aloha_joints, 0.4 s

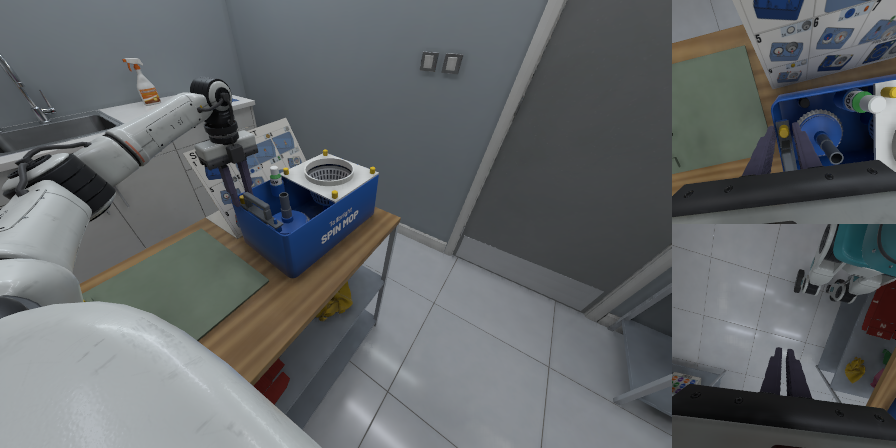R joints 115 64 -88 118 -68 105 -127, 362 -279 310, 0 2 -100, -6 100 2, 9. L joints 69 70 -53 69 -103 103 76, 457 575 189, 1 0 -100, 99 -14 1, 32. Torso joints 390. Base. Head 34 40. Camera 140 48 568, 63 43 -65, 56 -83 0
[1.209, 1.227, -0.927, 1.196, -1.799, 1.798, 1.333, 0.25, 2.003, 1.122, -1.539, 2.051, -1.189, 1.838, -2.218, 0.07, 0.390, 0.000, 0.000, 0.000, 0.599, 0.701]

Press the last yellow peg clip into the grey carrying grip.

[1.234, 1.218, -0.924, 1.184, -1.806, 1.827, 1.327, 0.25, 2.003, 1.122, -1.539, 2.051, -1.190, 1.838, -2.219, 0.07, 0.390, 0.000, 0.000, 0.000, 0.598, 0.701]
